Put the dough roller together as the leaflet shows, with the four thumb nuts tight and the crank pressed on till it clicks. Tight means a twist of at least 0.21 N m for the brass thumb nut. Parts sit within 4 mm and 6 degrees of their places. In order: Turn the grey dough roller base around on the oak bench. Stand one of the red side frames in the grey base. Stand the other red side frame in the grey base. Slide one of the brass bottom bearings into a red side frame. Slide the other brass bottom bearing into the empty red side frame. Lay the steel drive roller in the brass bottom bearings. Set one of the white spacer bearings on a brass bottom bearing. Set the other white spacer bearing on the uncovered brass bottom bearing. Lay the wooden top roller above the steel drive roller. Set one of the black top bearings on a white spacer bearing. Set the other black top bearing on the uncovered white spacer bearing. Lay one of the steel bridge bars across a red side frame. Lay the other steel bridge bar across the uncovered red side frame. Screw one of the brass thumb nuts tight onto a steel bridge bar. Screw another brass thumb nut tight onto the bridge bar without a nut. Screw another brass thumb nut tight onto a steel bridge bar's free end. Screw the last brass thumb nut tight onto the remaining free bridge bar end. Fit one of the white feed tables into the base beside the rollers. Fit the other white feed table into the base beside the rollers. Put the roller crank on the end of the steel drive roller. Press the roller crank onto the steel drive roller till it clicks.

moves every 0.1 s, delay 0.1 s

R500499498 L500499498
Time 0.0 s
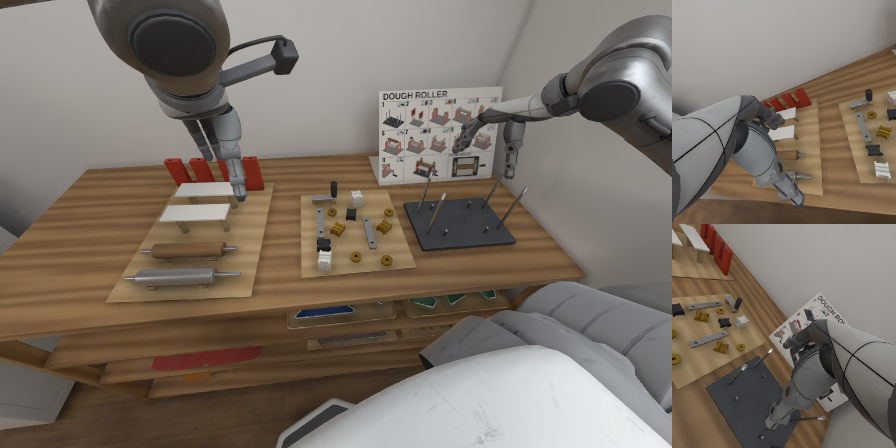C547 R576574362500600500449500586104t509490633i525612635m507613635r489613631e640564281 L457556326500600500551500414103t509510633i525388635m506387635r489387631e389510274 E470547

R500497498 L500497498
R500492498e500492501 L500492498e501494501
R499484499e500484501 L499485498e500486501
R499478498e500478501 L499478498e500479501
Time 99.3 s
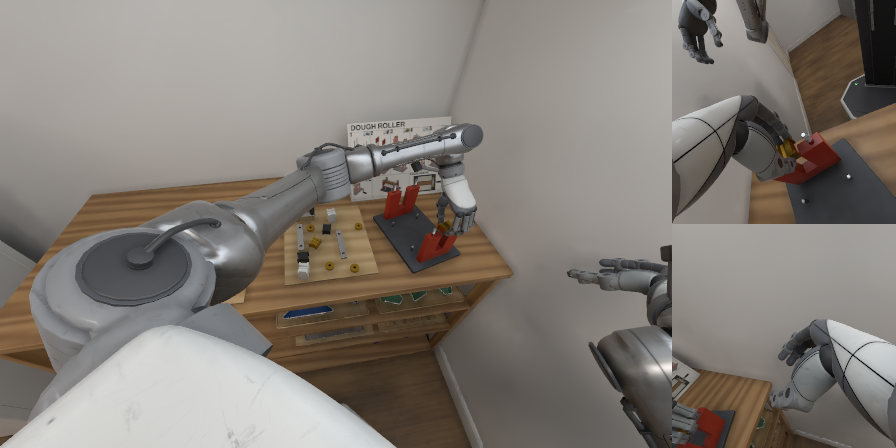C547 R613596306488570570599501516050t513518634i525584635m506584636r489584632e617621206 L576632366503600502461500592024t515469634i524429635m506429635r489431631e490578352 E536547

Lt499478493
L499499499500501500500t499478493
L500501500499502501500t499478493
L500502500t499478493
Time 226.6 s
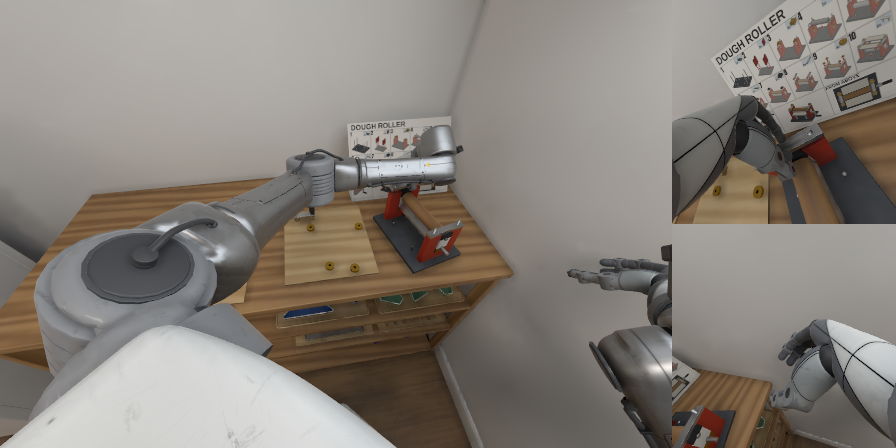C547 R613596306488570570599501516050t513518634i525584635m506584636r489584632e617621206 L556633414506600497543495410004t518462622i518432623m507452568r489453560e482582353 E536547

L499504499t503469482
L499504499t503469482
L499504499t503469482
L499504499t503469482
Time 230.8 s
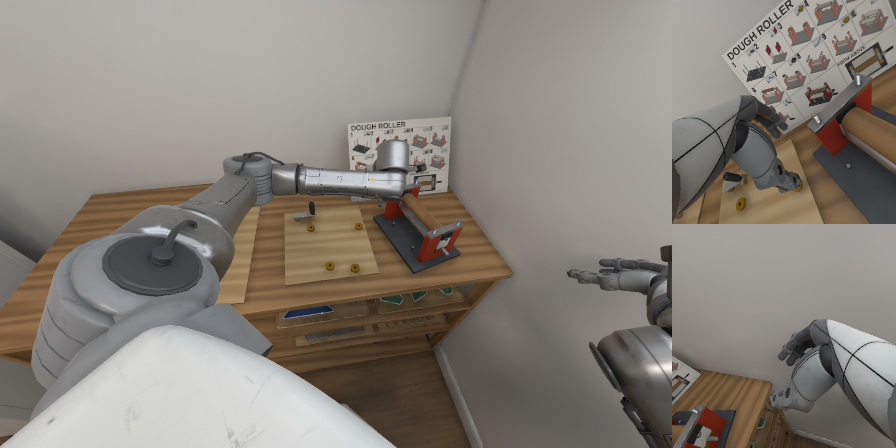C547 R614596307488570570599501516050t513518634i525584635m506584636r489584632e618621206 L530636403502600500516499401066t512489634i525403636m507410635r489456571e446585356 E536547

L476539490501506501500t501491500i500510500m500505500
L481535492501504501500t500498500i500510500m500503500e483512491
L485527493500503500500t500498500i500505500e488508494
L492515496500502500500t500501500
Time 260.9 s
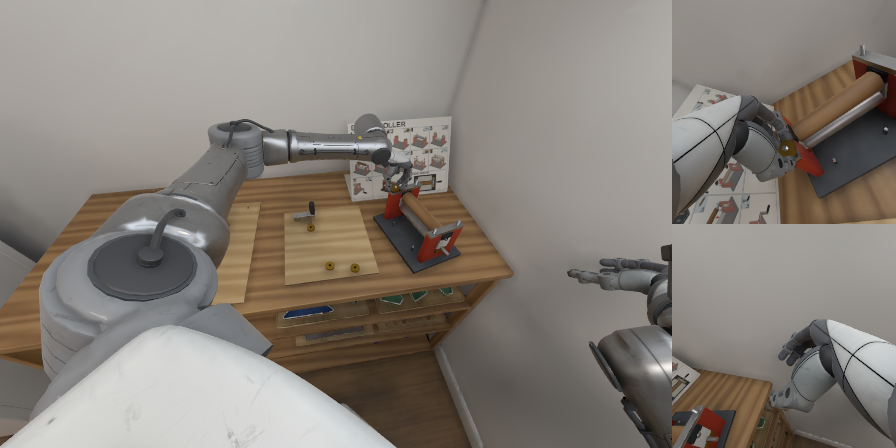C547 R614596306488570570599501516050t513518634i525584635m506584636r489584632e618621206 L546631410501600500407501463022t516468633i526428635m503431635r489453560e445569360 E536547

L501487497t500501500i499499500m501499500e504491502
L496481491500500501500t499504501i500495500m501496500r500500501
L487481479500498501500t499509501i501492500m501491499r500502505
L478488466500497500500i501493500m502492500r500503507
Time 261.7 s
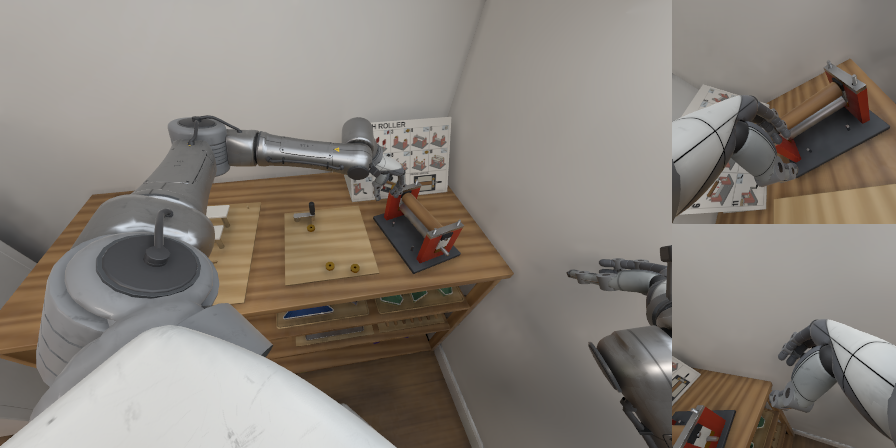C547 R614596307488570570599501516050t513518634i525584635m506584636r489584632e618621206 L534626390500600500410500457041t514478634i525420635m506421635r489457570e428565358 E536547

L468519446499494500500r500500501
L470525450499495501500e472514485
L473531456499496501500
L476537461499497501500
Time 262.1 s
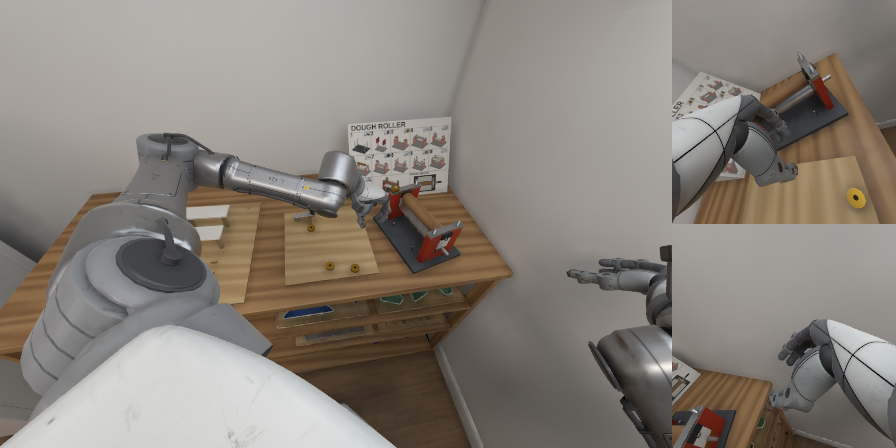C547 R614596307488570570599501516050t513518634i525584635m506584636r489584632e618621206 L522634370500600501413500450041t514478634i526421635m507421635r489457571e413570351 E536547

L479542465499497500500
L482541470
L485535475500498500500
L490524482
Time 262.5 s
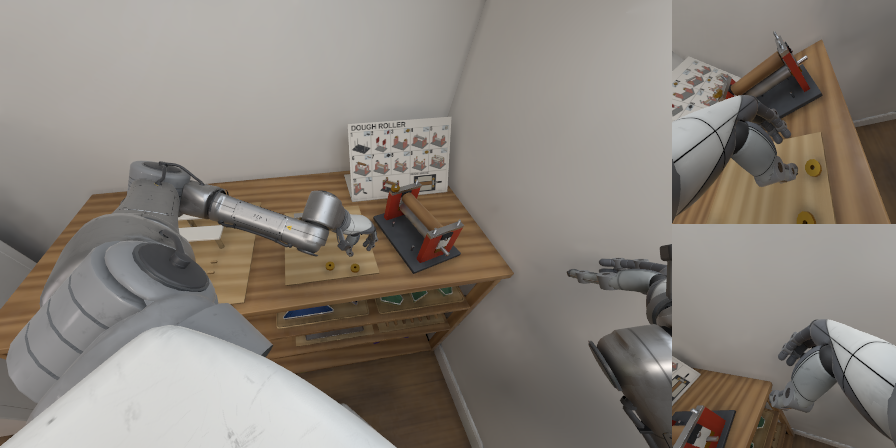C547 R614596307488570570599501516050t513518634i525584635m506584636r489584632e618621206 L514651356500600500415500447041t514478634i526421635m507421635r489457571e405581343 E536547

L495511491
L499502497
hold
hold
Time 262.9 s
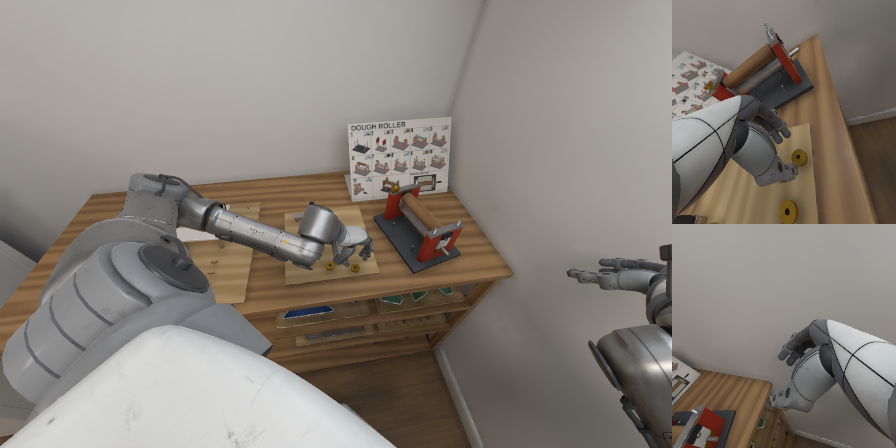C547 R614596307488570570599501516050t513518634i525584635m506584636r489584632e618621207 L512656353500600500416500446041t514478634i526421635m507421635r489457571e403587340 E536547

hold
hold
L501499499
hold
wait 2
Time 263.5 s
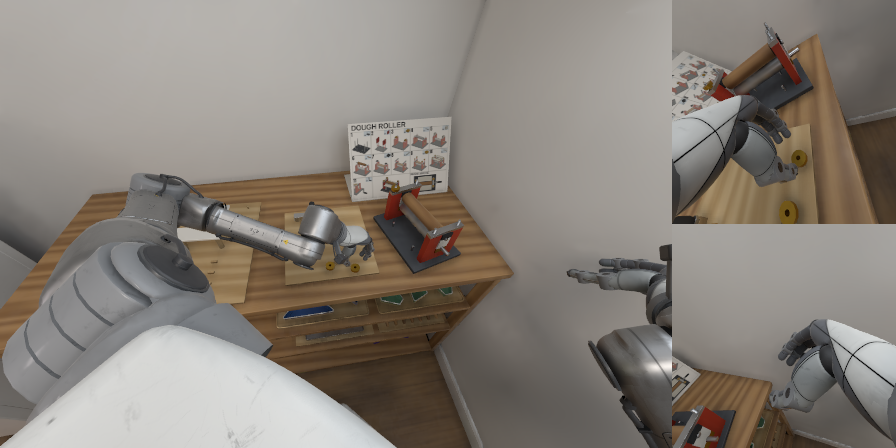C547 R614596307488570570599501516050t513518634i525584635m506584636r489584632e618621207 L512656353500600500416500446041t514478634i526421635m507421635r489457571e404587340 E536547

L500507499
L499515499500499500500
L499520499
L499520499e504511497
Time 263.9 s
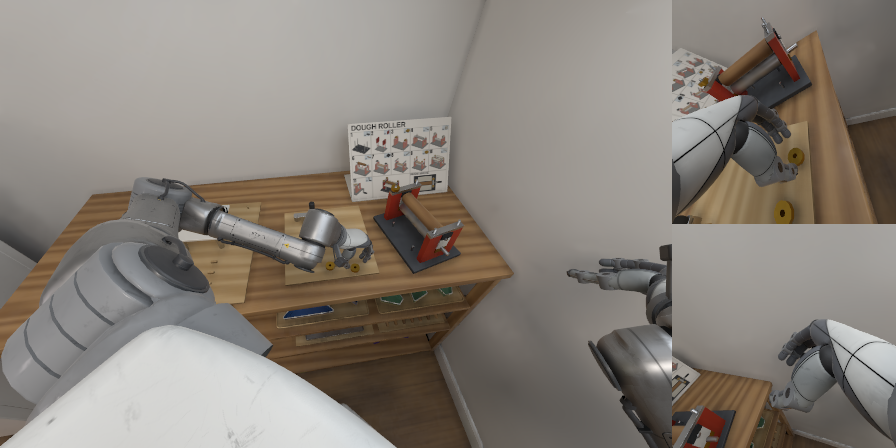C547 R614596307488571570599501516050t513518634i525584635m506584636r489584632e618621207 L512661354500600500416500445041t514478634i526421635m507421635r489457571e404590339 E536547

L500517499
L500512499
L500506499
hold
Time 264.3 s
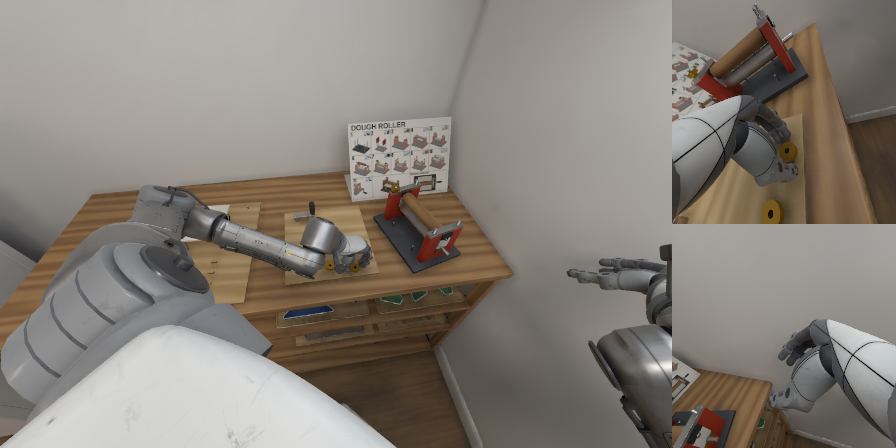C547 R614596307488571570599501516050t513518634i525584635m506584636r489584632e618621207 L512666353500600500416500445041t514478634i526421635m507421635r489457571e405593338 E536547

hold
L500499498
Lt500499500i500502500m500502500
L500500499t501496500i500505500m500505500
Lt501492500i500508500m500508500
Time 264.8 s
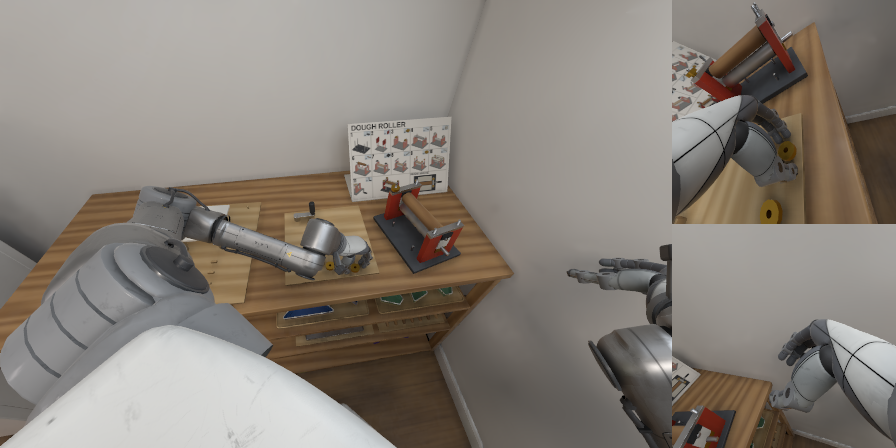C547 R614596307488570570599501516050t513518634i525584635m506584636r489584632e618621207 L512667353500600500416500445040t514478634i526421635m507421635r489457571e405593338 E536547

L500500499t502490500i500510500m500505500
Li500505500m500505500
Lt500498500i500504500m500505500
Lt500498499i500502499m500502499
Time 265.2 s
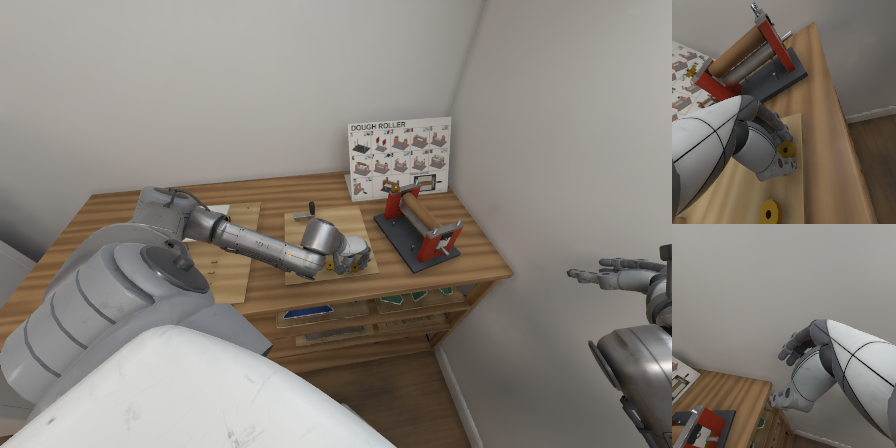C547 R614596307488570570599501516050t513518634i525584635m506584636r489584632e618621207 L512667353500600500416500445023t515469634i526430636m507429636r489457571e405593338 E536547

Lt500492498i499504499m500504498r500499497
Lt501491498r500500497
Lt500492498r500500497
Lt500491498i500505499m499505499r500500497
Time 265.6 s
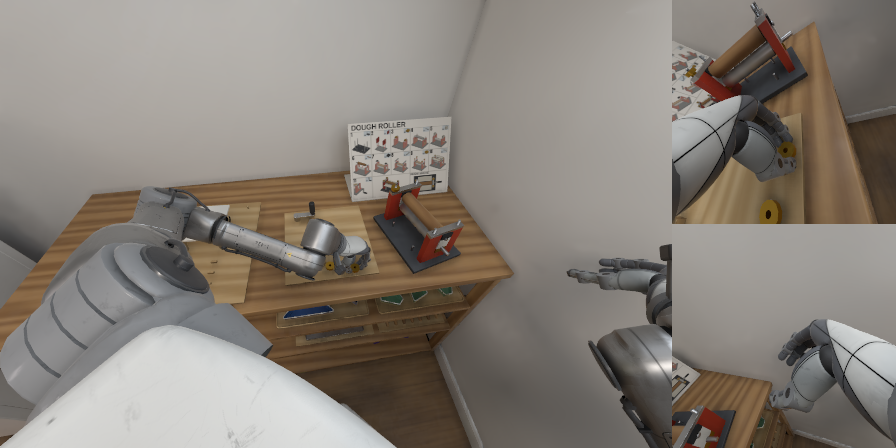C547 R614596307488571570599501516050t513518634i525584635m506584636r489584632e618621207 L512667353500600500416500445022t515469634i525431635m507430635r489456568e405593338 E536547

Lt500491498r500500497
L500498499t500491498r500500497
L499491499t500491498m500505498r500499497
L501481499t500490498r500499497
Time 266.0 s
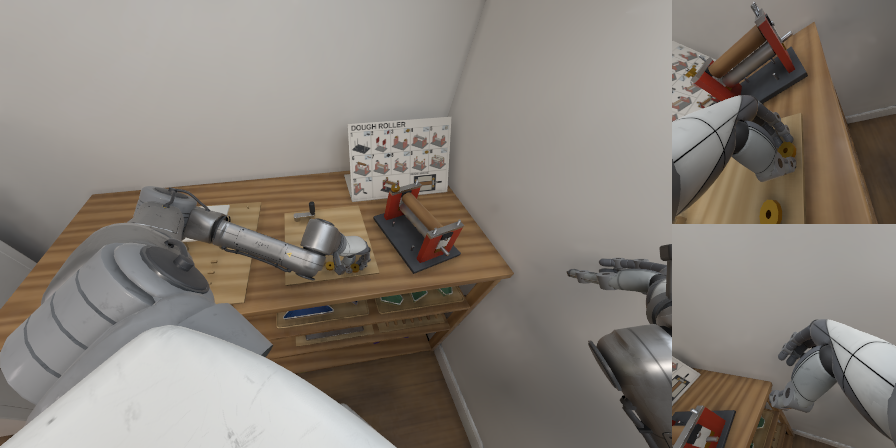C547 R614596307488570570599501516050t513518634i525584635m506584636r489584632e618621207 L512667353500600500416500445021t515469634i526432635m506430636r489456564e405593338 E536547

L506467500500498500500t500490498r500499497
L513456501500497500500t500490497r500499498
L522447502500497500500t500489497i499505498
L529445503500496501500t501488497m500506498r500498499
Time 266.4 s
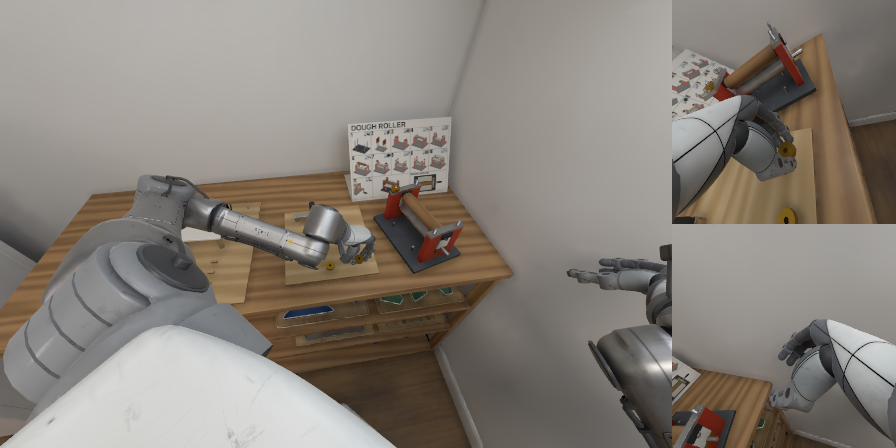C547 R614596307488570570599501516050t513518634i525584635m506584636r489584632e618621207 L516652354500600500418500443021t515469634i526432635m507430635r489455561e406588341 E536547

L535448504500494501500t501487496i498506498m500507497e538486525
L541453504500492500500t501487496e546491524
L548461505501490500500t501487496e556498522
L554468506501489500500t500487497
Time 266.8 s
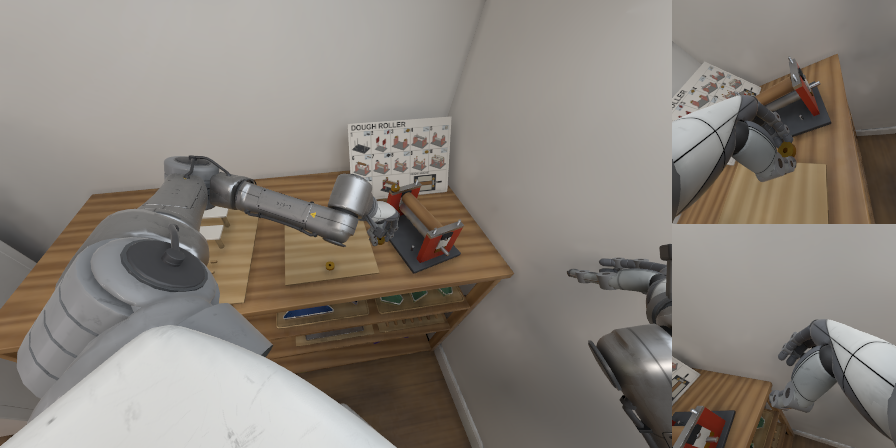C547 R614596307488571570599501516050t513518634i525584635m506584636r489584632e618621207 L531632356500600499423500436021t515468634i525432635m507430635r489453560e419582350 E536547

L558475507500489500500t500487497
L561480507500489500500t500487497
L559486507501490500500t500487497
L552492506501491500500t500487497
